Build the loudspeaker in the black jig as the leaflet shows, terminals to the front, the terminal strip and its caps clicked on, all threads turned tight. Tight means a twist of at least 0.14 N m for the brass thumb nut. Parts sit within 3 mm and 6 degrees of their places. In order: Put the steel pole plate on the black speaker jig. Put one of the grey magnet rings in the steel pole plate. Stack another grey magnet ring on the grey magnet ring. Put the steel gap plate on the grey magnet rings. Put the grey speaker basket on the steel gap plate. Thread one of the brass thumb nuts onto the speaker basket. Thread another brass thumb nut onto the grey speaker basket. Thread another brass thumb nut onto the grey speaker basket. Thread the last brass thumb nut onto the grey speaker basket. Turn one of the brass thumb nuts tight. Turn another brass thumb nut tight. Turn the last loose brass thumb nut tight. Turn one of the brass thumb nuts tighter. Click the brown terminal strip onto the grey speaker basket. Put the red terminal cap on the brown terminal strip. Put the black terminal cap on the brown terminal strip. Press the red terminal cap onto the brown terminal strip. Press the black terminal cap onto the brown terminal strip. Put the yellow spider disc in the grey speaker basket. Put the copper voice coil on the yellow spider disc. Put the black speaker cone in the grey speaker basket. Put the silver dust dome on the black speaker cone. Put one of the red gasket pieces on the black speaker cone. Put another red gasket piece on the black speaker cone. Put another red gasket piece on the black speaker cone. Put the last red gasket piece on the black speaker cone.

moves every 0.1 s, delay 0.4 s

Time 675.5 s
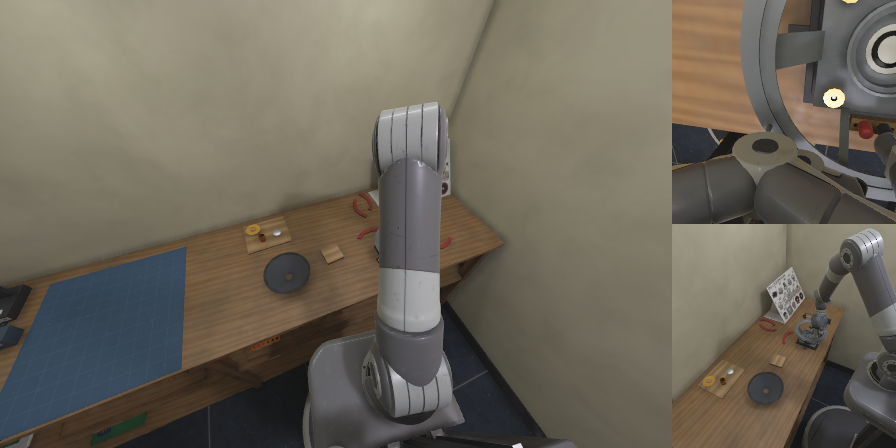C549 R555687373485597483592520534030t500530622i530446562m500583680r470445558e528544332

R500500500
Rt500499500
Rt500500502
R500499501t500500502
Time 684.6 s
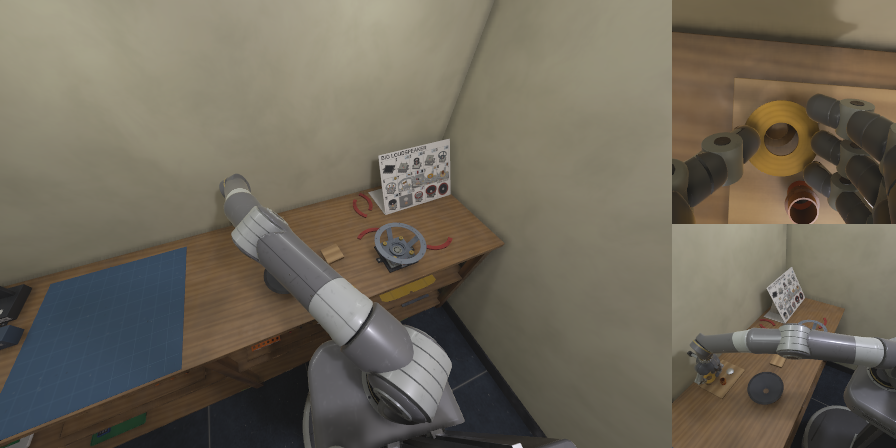C549 R409694426490596524592500540039t500469676i530525677m500532678r470528678e460589330

R550481491
R550484491
R550487491
R551490491t500504499
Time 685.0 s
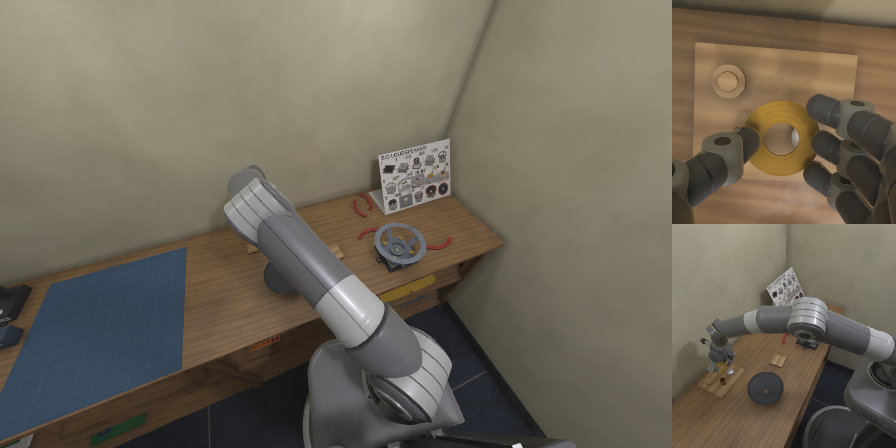C549 R429683422489596524592500540039t500470675i530524677m500532679r470528678e469569325

R552492490i500501500m500495499r500499500
R552495490t500503499
R552497490
R551499490
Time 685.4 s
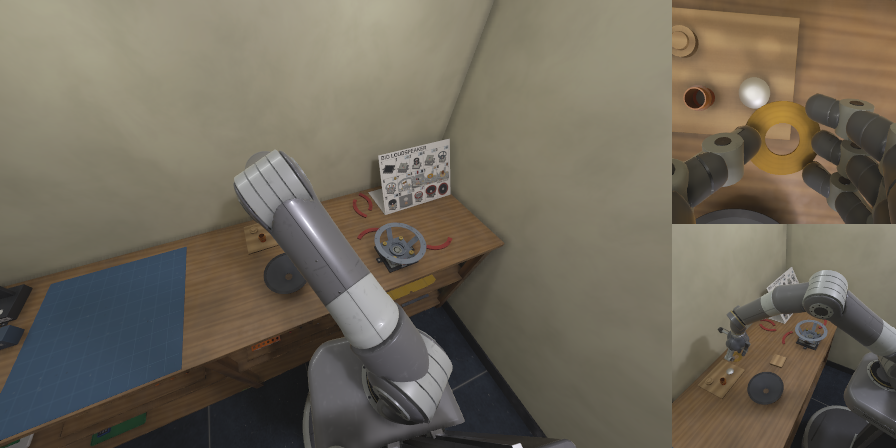C549 R448678418489596524592500540038t500470675i530524677m500532679r470527677e480555322

R551500490
R552500490
R552500490
R552500490
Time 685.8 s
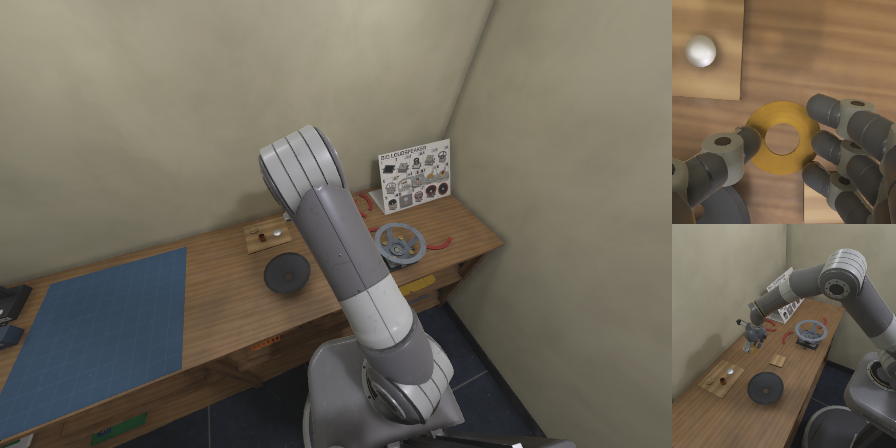C549 R471676414490596524592500540039t500470675i530525677m500532679r470527677e492546321

R552500490t500502500m500496499r500500501
R551500490t500503500r500499500
R551500490t500501500i500501501r500501500
R552500490t500502500r500500499
